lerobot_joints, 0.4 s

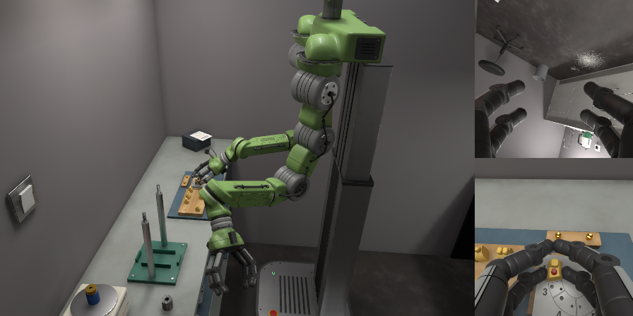R joints -20 -20 10 98 -8 -45 127, 521 -94 841, 79 6 -61, 8 -100 0, 0, tips 18 -7 146, 18 6 146, -18 15 147, -18 -15 146. L joints 40 -7 24 92 98 109 139, 285 611 956, -30 70 -65, -78 -57 -26, 66, tips 18 41 147, 18 -41 147, -18 -41 147, -18 41 147. Torso joints 781. Base. Camera 228 1288 1711, 7 -87 -48, -100 -9 1
{"right_j1.pos": -19.7, "right_j2.pos": -19.6, "right_j3.pos": 10.5, "right_j4.pos": 97.8, "right_j5.pos": -7.6, "right_j6.pos": -44.8, "right_j7.pos": 126.5, "right_grip.pos": 0, "right_thumb_x.pos": 18.4, "right_thumb_y.pos": -6.6, "right_thumb_z.pos": 145.8, "right_index_x.pos": 18.4, "right_index_y.pos": 6.4, "right_index_z.pos": 146.0, "right_middle_x.pos": -18.4, "right_middle_y.pos": 15.3, "right_middle_z.pos": 146.9, "right_ring_x.pos": -18.4, "right_ring_y.pos": -14.8, "right_ring_z.pos": 146.4, "left_j1.pos": 40.3, "left_j2.pos": -6.7, "left_j3.pos": 24.0, "left_j4.pos": 92.3, "left_j5.pos": 97.9, "left_j6.pos": 109.5, "left_j7.pos": 138.7, "left_grip.pos": 52, "left_thumb_x.pos": 18.4, "left_thumb_y.pos": 41.1, "left_thumb_z.pos": 147.0, "left_index_x.pos": 18.4, "left_index_y.pos": -40.8, "left_index_z.pos": 146.8, "left_middle_x.pos": -18.4, "left_middle_y.pos": -40.8, "left_middle_z.pos": 146.8, "left_ring_x.pos": -18.4, "left_ring_y.pos": 40.8, "left_ring_z.pos": 146.8, "t1.pos": 781.1, "forward.pos": 0.0, "left.pos": 0.0, "turn_left.pos": 0.0}

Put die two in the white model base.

{"right_j1.pos": -19.5, "right_j2.pos": -19.3, "right_j3.pos": 10.2, "right_j4.pos": 97.2, "right_j5.pos": -7.9, "right_j6.pos": -44.1, "right_j7.pos": 126.5, "right_grip.pos": 3, "right_thumb_x.pos": 18.4, "right_thumb_y.pos": -13.6, "right_thumb_z.pos": 145.8, "right_index_x.pos": 18.4, "right_index_y.pos": 12.4, "right_index_z.pos": 146.1, "right_middle_x.pos": -18.4, "right_middle_y.pos": 14.3, "right_middle_z.pos": 145.9, "right_ring_x.pos": -18.4, "right_ring_y.pos": -14.8, "right_ring_z.pos": 145.4, "left_j1.pos": 40.3, "left_j2.pos": -6.7, "left_j3.pos": 24.0, "left_j4.pos": 92.3, "left_j5.pos": 97.9, "left_j6.pos": 109.5, "left_j7.pos": 138.7, "left_grip.pos": 52, "left_thumb_x.pos": 18.4, "left_thumb_y.pos": 41.3, "left_thumb_z.pos": 147.0, "left_index_x.pos": 18.4, "left_index_y.pos": -40.6, "left_index_z.pos": 146.9, "left_middle_x.pos": -18.4, "left_middle_y.pos": -40.6, "left_middle_z.pos": 146.9, "left_ring_x.pos": -18.4, "left_ring_y.pos": 40.6, "left_ring_z.pos": 146.9, "t1.pos": 781.1, "forward.pos": 0.1, "left.pos": 0.1, "turn_left.pos": 0.0}
